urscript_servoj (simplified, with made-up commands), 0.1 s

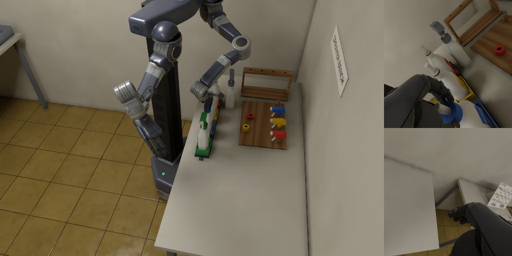R joints 98 53 -25 93 57 -108 -28, 262 -602 412, 0 0 -100, 97 -25 0, 96, tips 15 -12 123, 21 106 124, 4 106 125, -13 107 122, -28 104 102. L joints -36 75 -106 65 99 -103 -153, 230 -103 199, 0 0 -100, 24 -97 0, 32, tips 15 -24 124, 24 -70 125, 6 -71 125, -10 -42 56, -22 -42 51. Torso joints 699. Base. Camera 821 -1241 1331, -37 60 -71, 87 50 -3
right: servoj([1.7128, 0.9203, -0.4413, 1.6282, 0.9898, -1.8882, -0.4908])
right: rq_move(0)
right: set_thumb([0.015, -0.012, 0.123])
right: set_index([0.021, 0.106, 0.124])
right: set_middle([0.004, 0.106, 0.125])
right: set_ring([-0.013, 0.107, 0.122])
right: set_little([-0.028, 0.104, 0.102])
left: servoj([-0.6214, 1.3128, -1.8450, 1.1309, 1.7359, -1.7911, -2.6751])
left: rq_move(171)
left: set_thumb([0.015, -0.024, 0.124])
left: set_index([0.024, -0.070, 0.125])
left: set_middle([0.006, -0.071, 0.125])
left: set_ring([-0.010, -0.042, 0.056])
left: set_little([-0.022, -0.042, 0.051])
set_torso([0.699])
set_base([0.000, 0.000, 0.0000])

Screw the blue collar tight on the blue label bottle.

right: servoj([1.7126, 0.9183, -0.4424, 1.6294, 0.9887, -1.8872, -0.4908])
left: servoj([-0.6660, 1.3343, -1.8910, 1.2011, 1.6335, -1.8022, -2.8559])
left: rq_move(211)
left: set_thumb([0.015, -0.037, 0.121])
left: set_index([0.023, -0.064, 0.123])
left: set_middle([0.006, -0.063, 0.122])
left: set_little([-0.021, -0.041, 0.051])
set_base([0.000, 0.000, 0.0003])
